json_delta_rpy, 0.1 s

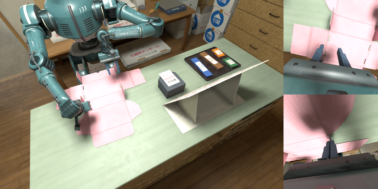R 513 -98 37, -56 -1 -83, 1 -100 0, 2. L 361 121 104, 34 0 -94, 2 -100 0, 45. Base. Camera 1021 106 695, -58 16 -80, 33 94 -6

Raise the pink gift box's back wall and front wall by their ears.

{"right": {"position": {"x": 3.2, "y": -0.7, "z": 1.2}, "rotation": {"roll": 0.1, "pitch": -1.5, "yaw": 0.0}, "grip": 0.00}}
